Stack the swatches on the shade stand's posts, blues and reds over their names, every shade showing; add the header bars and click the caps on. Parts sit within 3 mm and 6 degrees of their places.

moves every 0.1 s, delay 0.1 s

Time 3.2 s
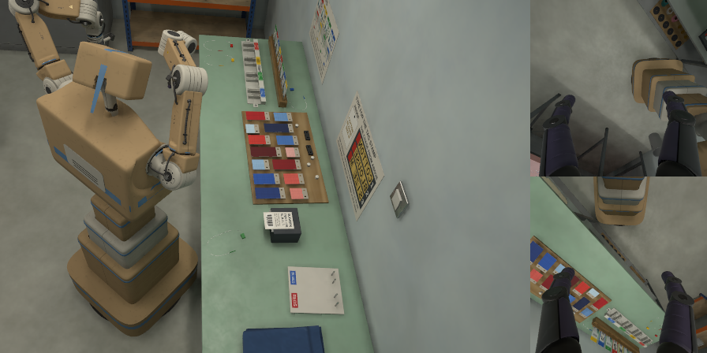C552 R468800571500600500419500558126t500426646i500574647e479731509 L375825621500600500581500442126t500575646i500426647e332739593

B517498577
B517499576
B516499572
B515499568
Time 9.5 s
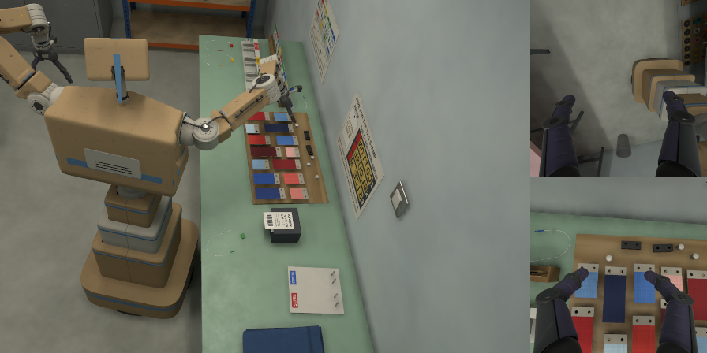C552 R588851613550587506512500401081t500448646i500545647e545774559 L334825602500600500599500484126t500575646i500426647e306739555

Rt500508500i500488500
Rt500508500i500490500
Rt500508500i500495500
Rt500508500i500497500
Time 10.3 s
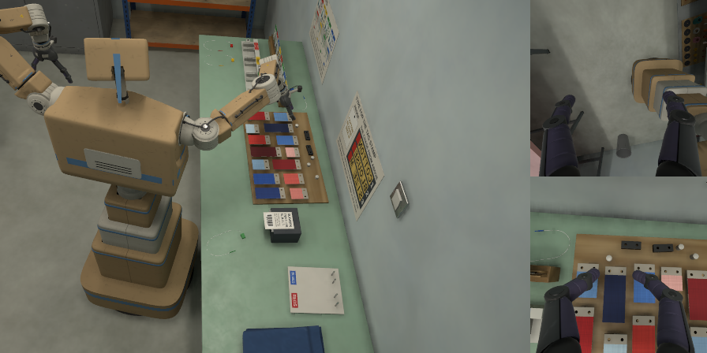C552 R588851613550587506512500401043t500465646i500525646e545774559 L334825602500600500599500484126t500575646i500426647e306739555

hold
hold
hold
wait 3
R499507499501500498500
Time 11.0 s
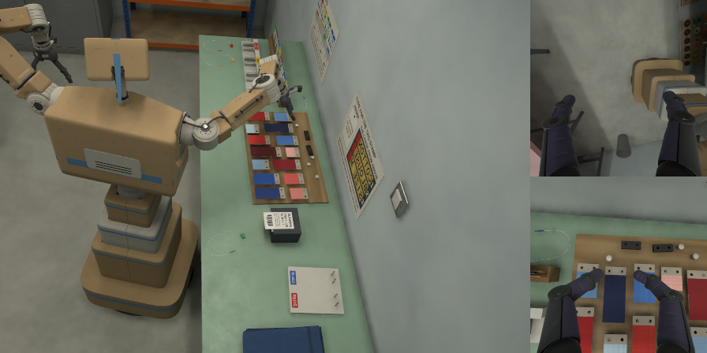C552 R588851613550587506512500401045t500469646i500530647e545774559 L334825602500600500599500484126t500575646i500426647e306739555

R498517500501500497500
R497528500501501495500
R497534501501501493500
R497533501501500493500
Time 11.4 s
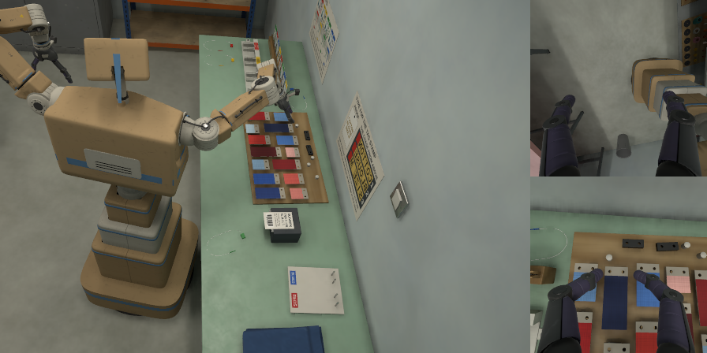C552 R587859614554584506511500401045t500469646i500530647e545779561 L334825602500600500599500484126t500575646i500426647e306739555

R497527501502499495500e495526506
R498518500502500497500e497520503
R500511498501500498500e496510503
Re497505502
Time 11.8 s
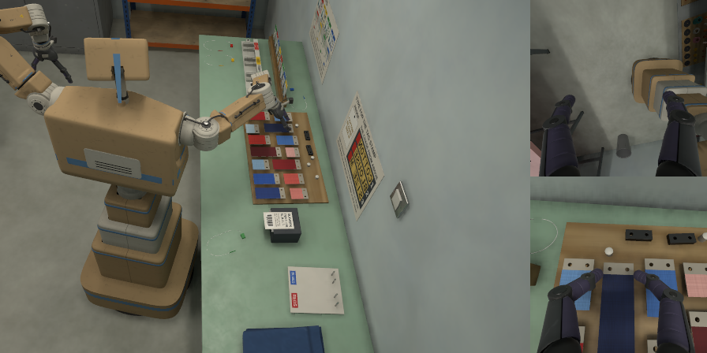C552 R587871615560580507511500401045t500469646i500530647e543788564 L334825602500600500599500484126t500575646i500426647e306739555

R499500499
hold
hold
hold
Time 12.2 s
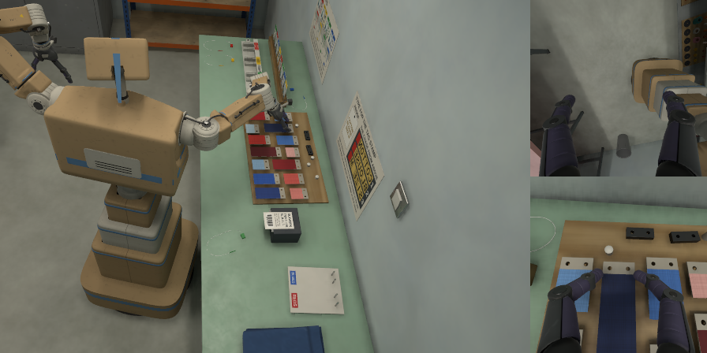C552 R587873615561579507512500401045t500469646i500530647e542789564 L334825602500600500599500484126t500575646i500426647e306739555

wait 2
R500503498500500499500
R500507498
R500507499
R499504499
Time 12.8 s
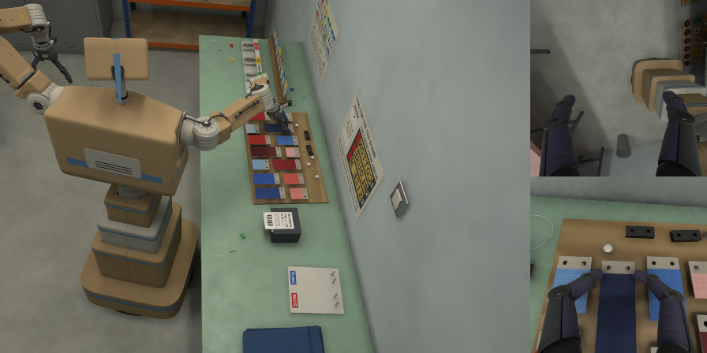C552 R587874615561579507511500401045t500469646i500530647e542790564 L334825602500600500599500484126t500575646i500426647e306739555

hold
hold
hold
hold
R500498499t500505500i500495500
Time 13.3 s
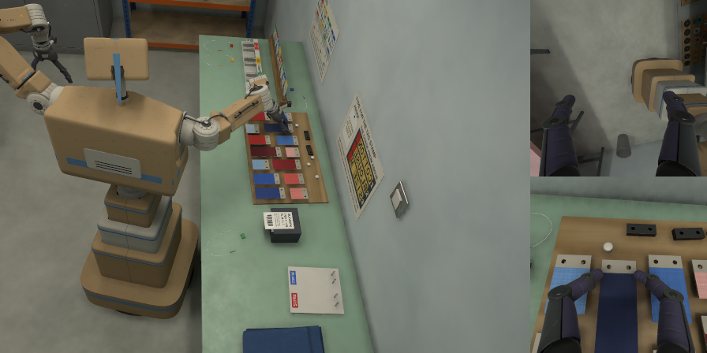C552 R586876615562578507512500401045t500469646i500530647e541791564 L334825602500600500599500484126t500575646i500426647e306739555

R500497499
R500497498t500505500
Rt500505500i500499500
Rt500501500i500498500
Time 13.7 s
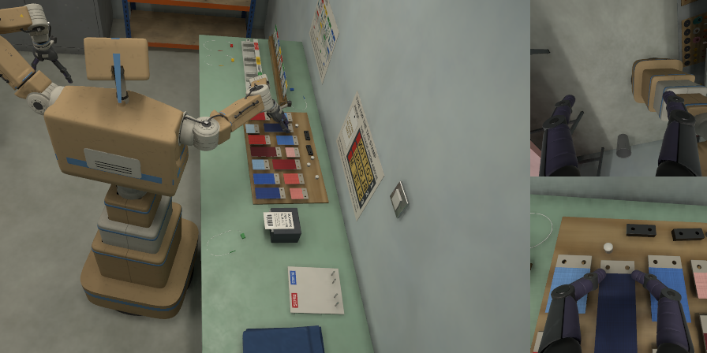C552 R587875615561579507512500401037t500473646i500527647e542791564 L334825602500600500599500484126t500575646i500426647e306739555

R500498499t500511497i500483495
Rt500520492i500468487
R500497499t500528488i500459480
R502490499
R504482498t500527488
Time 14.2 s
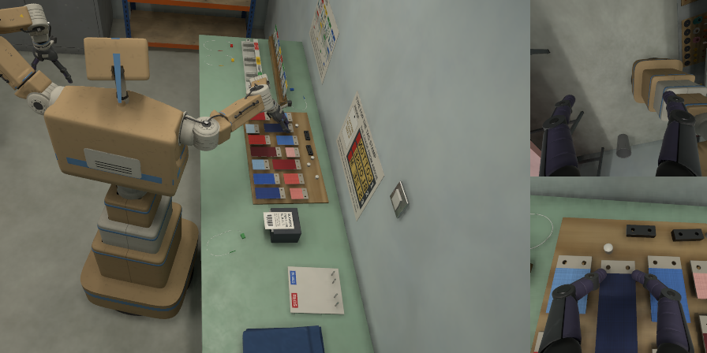C552 R587874615561579507512500401037t500474646i500527647e542791564 L334825602500600500599500484126t500575646i500426647e306739555

R509473494
R516468488i500460481
R523470476500501500500
R528476464t500528488i500459480
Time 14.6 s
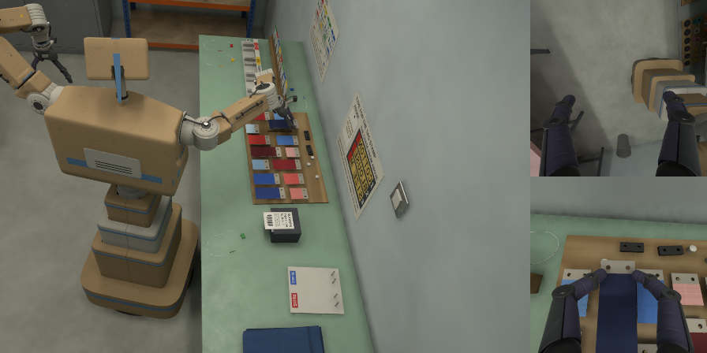C552 R592863611561579508512500401037t500474646i500527647e546784560 L334825602500600500599500484126t500575646i500426647e306739555

R530486457
R530493454500501500500
R530497453
R529499452499501500500
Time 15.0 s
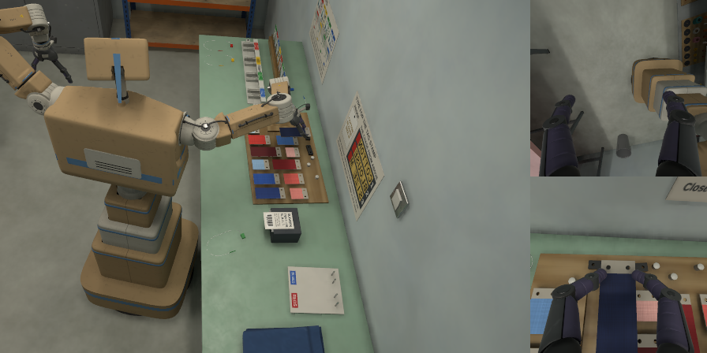C552 R604858592562579507510501401037t500474646i500527647e559779542 L334825601500600500599500484126t500575646i500426647e306739555

R528499451499501500500
R527498451500501500500
R526498450
R524499451500501500500
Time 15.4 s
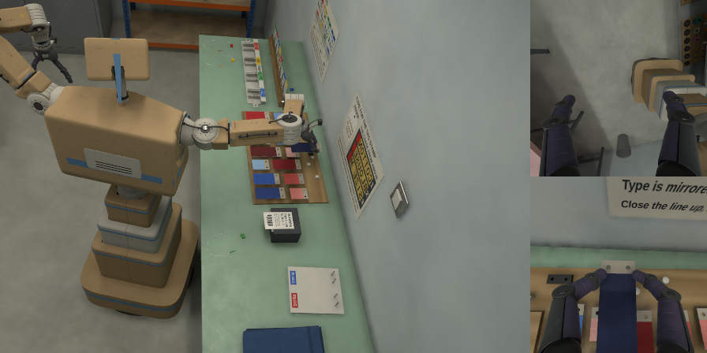C552 R615858571561579506509500400037t500474646i500527647e566782520 L334825602500600500599500484126t500575646i500426647e306739555

R523499450
R522498449500501499500
R519498448500501499500
R517498448500501499500
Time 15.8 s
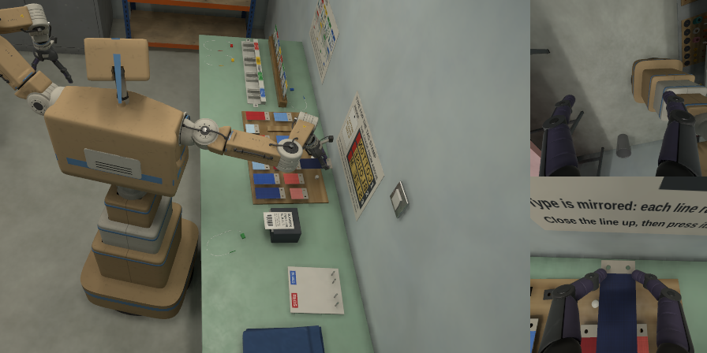C552 R624858549561579505508500400037t500474646i500527647e566791497 L334824601500600500599500484126t500575646i500426647e306739556

R516498446
R515498447500501499500
R512498446
R510498445500502499500e481509464
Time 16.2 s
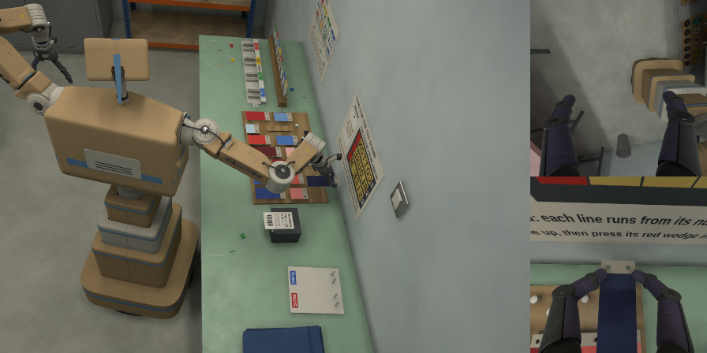C552 R630858525561579505507501400037t500474646i500527647e559799478 L334825601500600500599500484126t500575646i500426647e306739556

R508498446e481507470
R506499446e480503471
R503499444500501500500e480492471
R501498444e480481471
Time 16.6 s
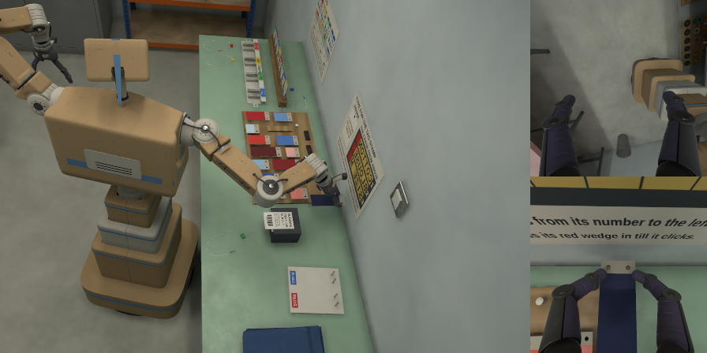C552 R633858501561579504506501400037t500474646i500527647e550802464 L334824601500600500599500484126t500575646i500426647e306739556

R500498446500501499500e481474474
R499498444e482471476
R497498444e482472481
R495498444500501500500e482472485
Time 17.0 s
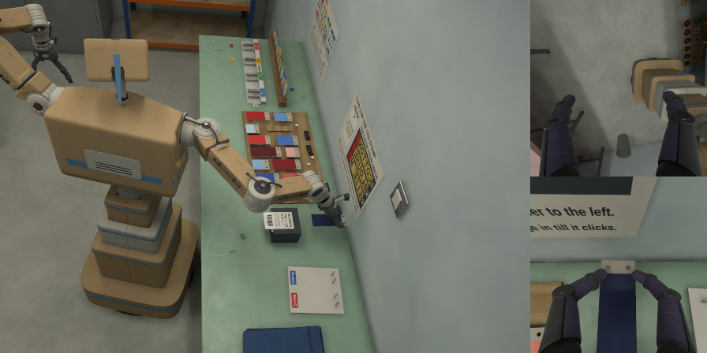C552 R632858477562579503504500400037t500474646i500527647e541791453 L334825601500600500599500484126t500575646i500426647e306739556

R493498444e485473489
R492498446e487477492
R492499445500501499500e489482494
R491499445e492486496
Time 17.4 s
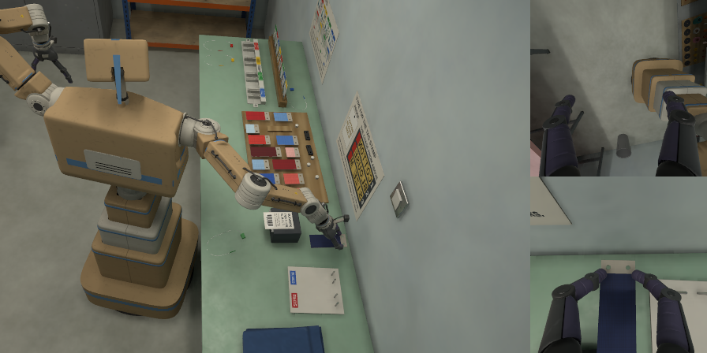C552 R628858454562579502503500400037t500474646i500527647e535780448 L334824601500600500599500484126t500575646i500426647e307739556

R490501445e495491498
R490505448500501500500e499500499
R490510458e501507499
R492514470e501512499
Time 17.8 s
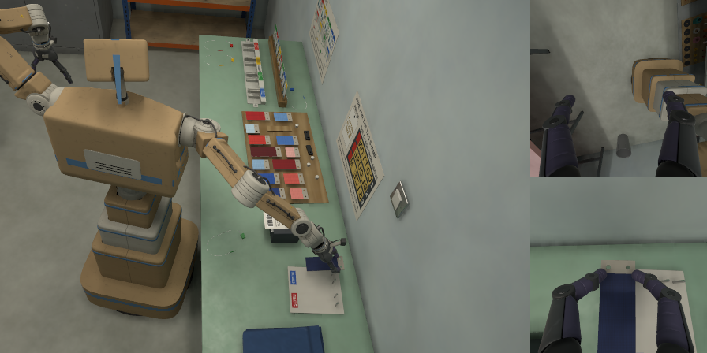C552 R623860431562579501502500400037t500474646i500527647e533777447 L334825601500600500599500484126t500575646i500426647e306739556

R493514483
R494511492
R496505498
R499501500
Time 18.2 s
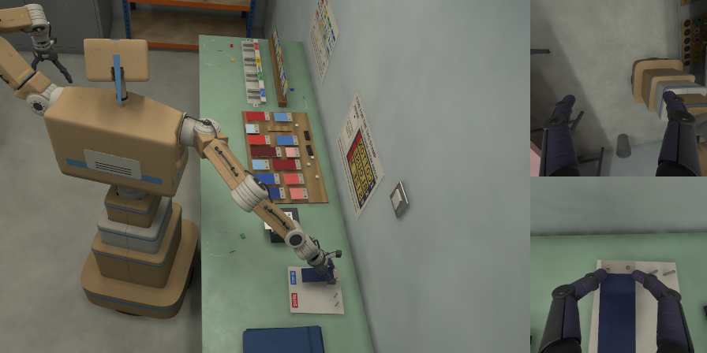C552 R620866425562578502502500400037t500474646i500527647e532781447 L334824601500600500599500484126t500575646i500426647e306739556

hold
hold
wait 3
R500498501
hold
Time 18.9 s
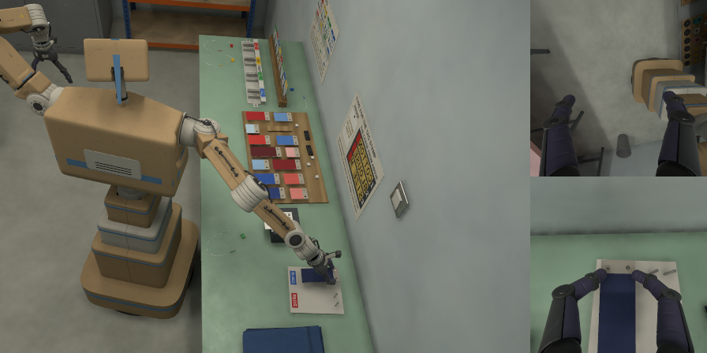C552 R620866425562578501502500400037t500474646i500527647e532782447 L334824601500600500599500484126t500575646i500426647e306739556

hold
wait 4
R500499501500501502500
R500499501499501505500
R500500501499500507500
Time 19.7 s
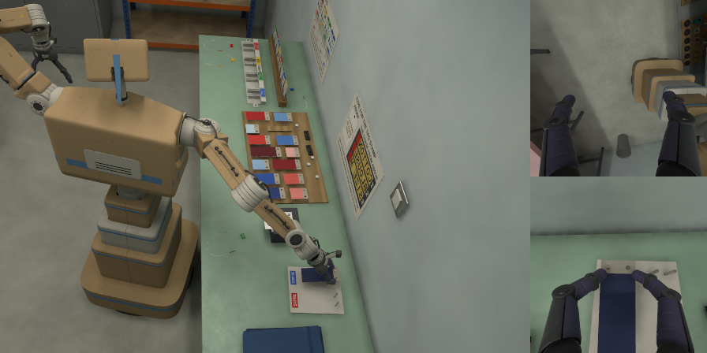C552 R620866425561579501501500400037t500474646i500527647e533781447 L334824601500600500599500484126t500575646i500426647e306739556

R500501501499500507500
R501500501499501506500
R500499500499501504500
hold
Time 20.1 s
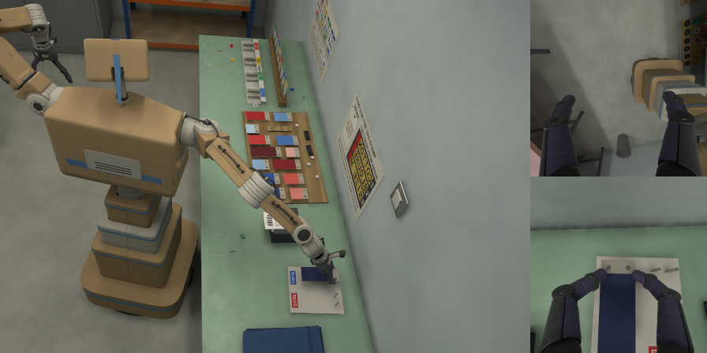C552 R620867425553585500501499400037t500474646i500527647e538781451 L334824601500600500599500484126t500575646i500426647e306739556

hold
hold
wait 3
R499500500
R499502500
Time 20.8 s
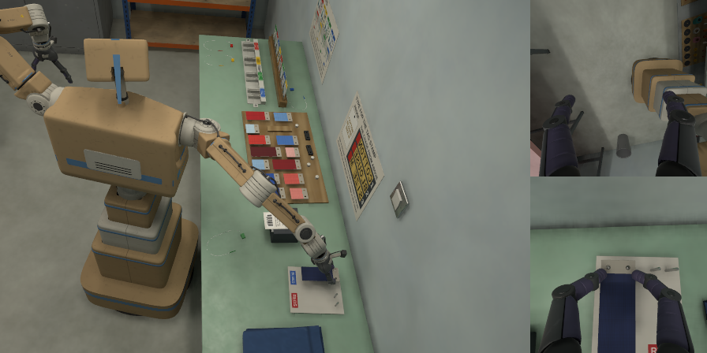C552 R620867425552586499500499400037t500474646i500527647e539781451 L334824601500600500599500484126t500575646i500426647e306739556

R500503500
R500504500
R499505500
R499505500
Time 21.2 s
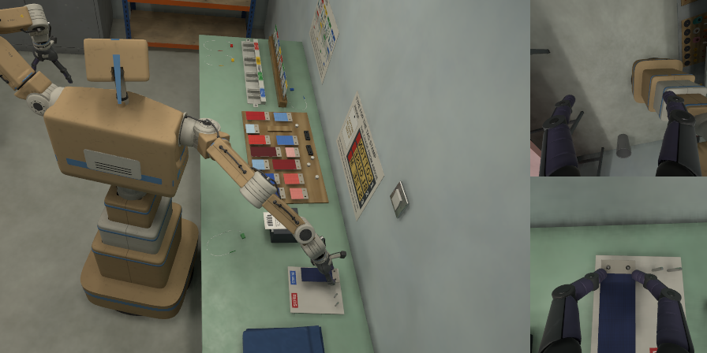C552 R621869425552586499500499400037t500474646i500527647e539782451 L334824601500600500599500484126t500575646i500426647e306739556

R499504500
R499503500
R499504500
R499504500
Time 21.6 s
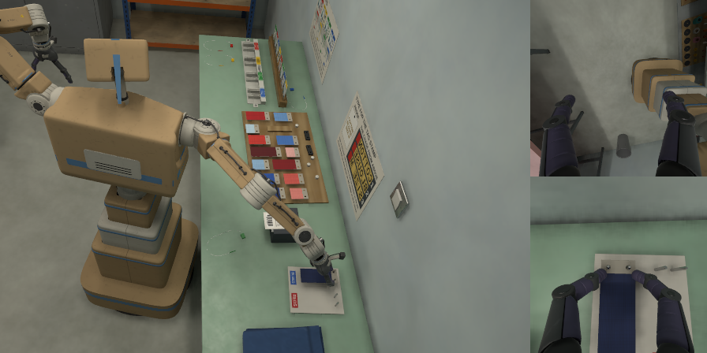C552 R621872425552586499500499400037t500474646i500527647e540784452 L334824601500600500599500484126t500575646i500426647e306739556

R500504500
R500504500
R499504500
R499504500
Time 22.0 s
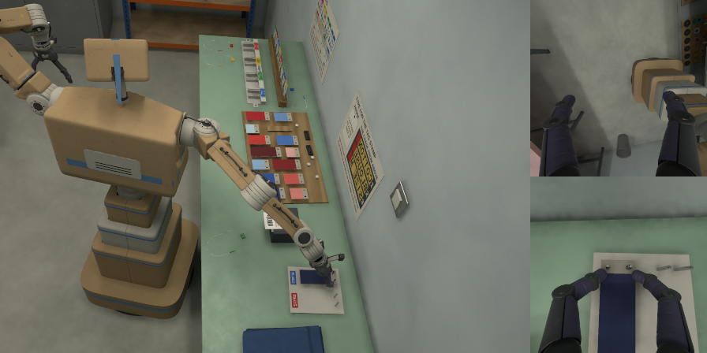C552 R621874425552586499500499400037t500474646i500527647e540786452 L334824601500600500599500484126t500575646i500426647e306739556

R499504500
R500504500
R500503500
R499501500
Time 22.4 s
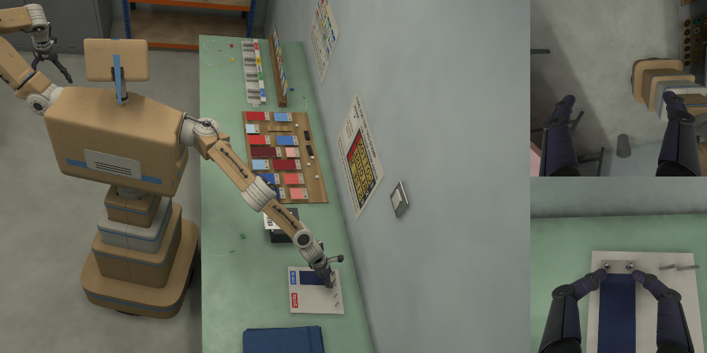C552 R621877425552586499500499400037t500474646i500527647e540789452 L334824601500600500599500484126t500575646i500426647e306739556

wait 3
Rt500522491i500465484
Rt500509497i500483494
Rt500497500i500500499
Rt500495500i500503499
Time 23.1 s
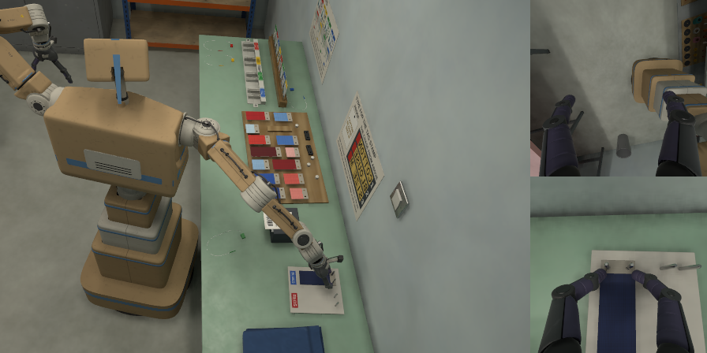C552 R621877425552586499500499400037t500474646i500527647e540789452 L334824601500600500599500484126t500575646i500426647e306739556

Rt500495500i500504500
hold
hold
hold
R499492500
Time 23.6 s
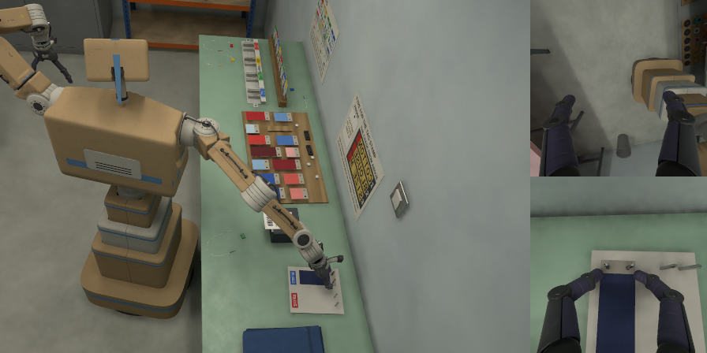C552 R621877425552586499500499400045t500469646i500530647e540789452 L334824601500600500599500484126t500575646i500426647e306739556

R499483500
R499472500
R499464502
R495459511501499500500
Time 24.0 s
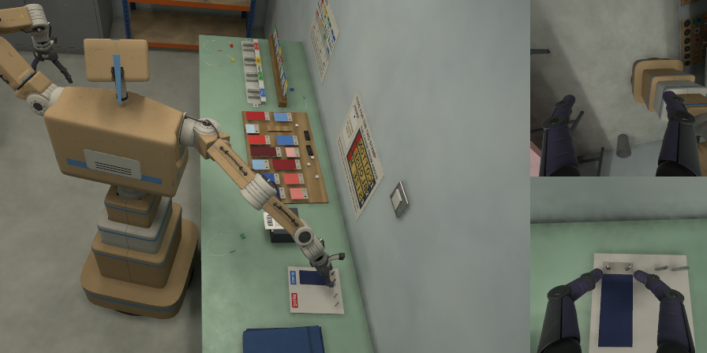C552 R621871425552586499500499400046t500468646i500531647e540783452 L334824601500600500599500484126t500575646i500426647e306739556

R490459523
R486468534500498500500
R482480545e491460510
R481491549e499464518
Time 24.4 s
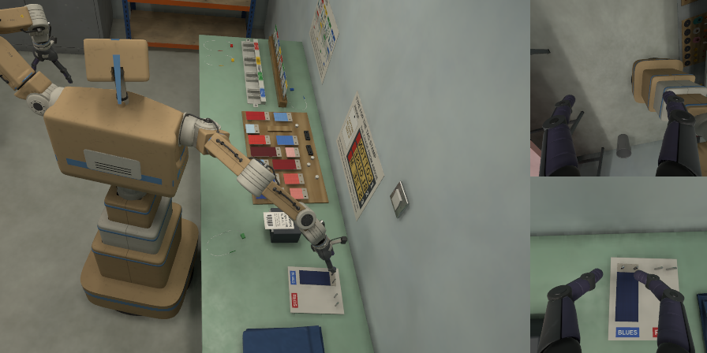C552 R618855435552585499502498400046t500468646i500531647e535765452 L334824601500600500599500484126t500575646i500426647e306739556

R481497550501499501500e506468525
R480500552501498501500e511470531
R479501550e511475532
R480500550e506482525
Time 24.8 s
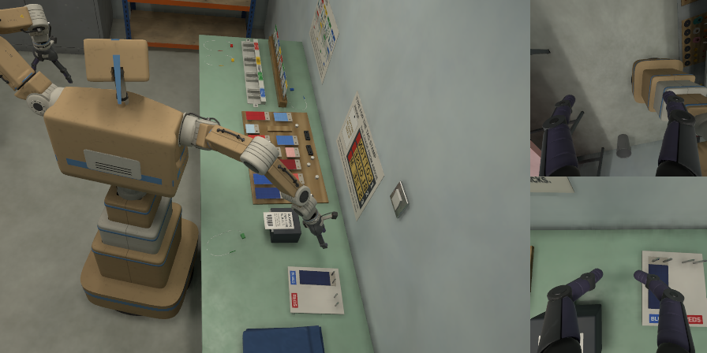C552 R610853457552586500503498400046t500468646i500531647e537750463 L334824601500600500599500484126t500575646i500426647e307739556

R480499550501499500500e503487519
R480499549501498500500
R480499550501498501500
R481499549
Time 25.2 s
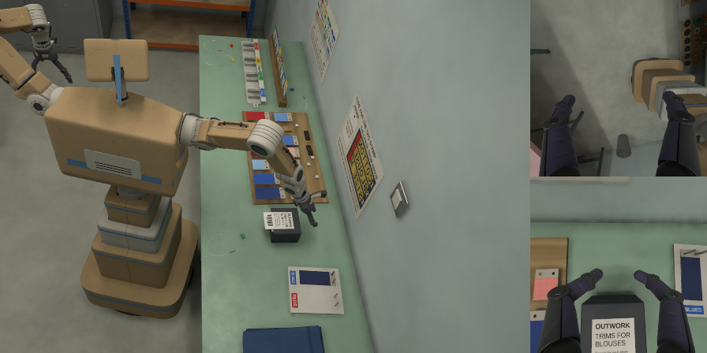C552 R603853479552586501504498400046t500468646i500531647e540744472 L334825601500600500599500484126t500575646i500426647e307739556

R481499549501499500500
R480499550501499500500e510499519
R481499549e511501521
R481499548500498501500
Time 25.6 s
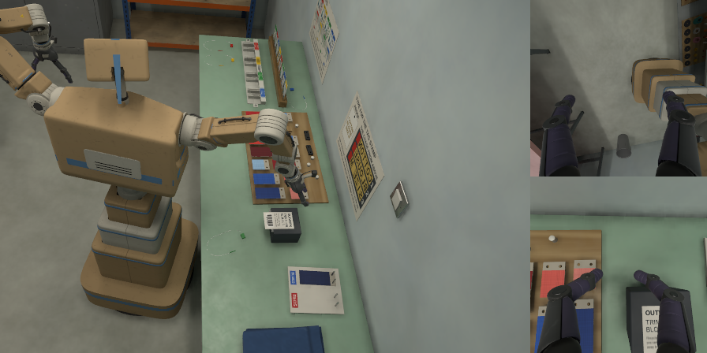C552 R596853502551586502506499400046t500468646i500531647e544741482 L334825602500600500599500484126t500575646i500426647e307739556

R480499550
R480499550
R480499551501499500500t500501500
R481499550
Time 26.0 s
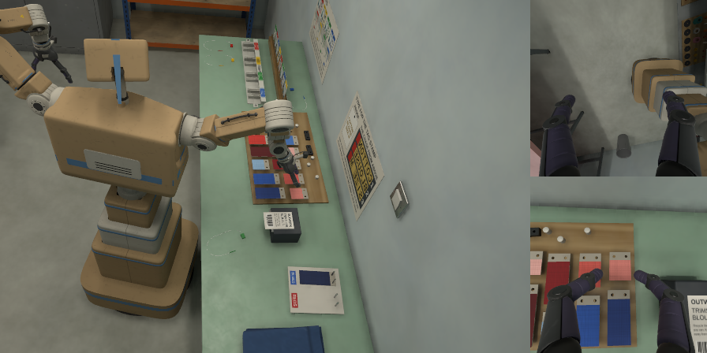C552 R588853524550586503508499400046t500468646i500531647e550743496 L334825602500600500599500484126t500575646i500426647e306739556

R480498550501499500500e505507547
R480498551501498500500e499505551
R480498551e493503551
R480501550e491506548
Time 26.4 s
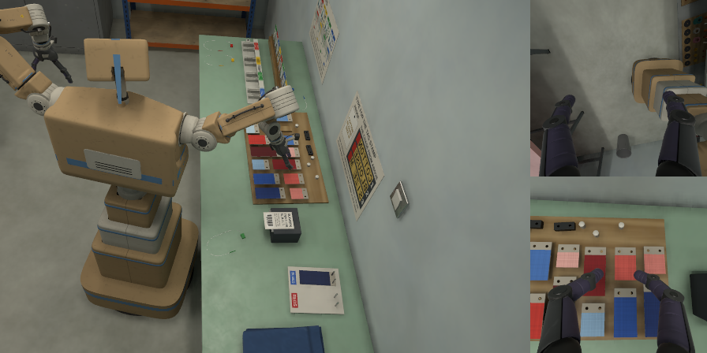C552 R581853546551586504509499400045t500469646i500531647e553745517 L334825602500600500599500484126t500575646i500426647e306739556

R479504550501498501500e494515543
R482515544e498523538
R485527537e497530540
R490533525e499533532
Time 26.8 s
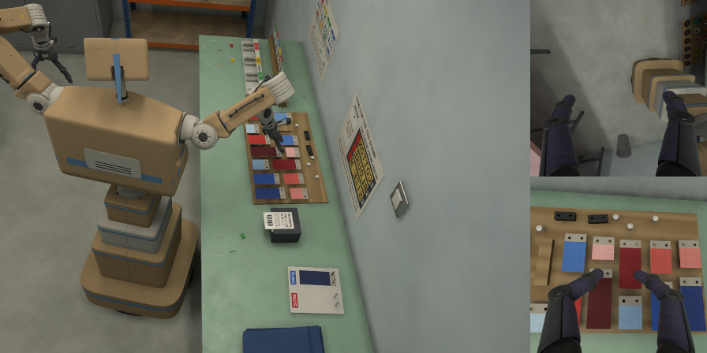C552 R574856568550586505511499401045t500469646i500531647e552751536 L334825602500600500599500484126t500575646i500426647e306739555

R495531513501498500500e501528520
R498524504
R499516501
R499508499
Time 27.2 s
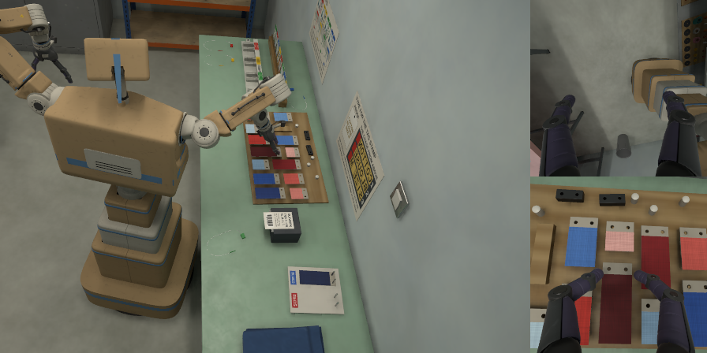C552 R572870575550586505512499401045t500469646i500531647e551763547 L334825602500600500599500484126t500575646i500426647e306739555

hold
R500499499
hold
hold
hold
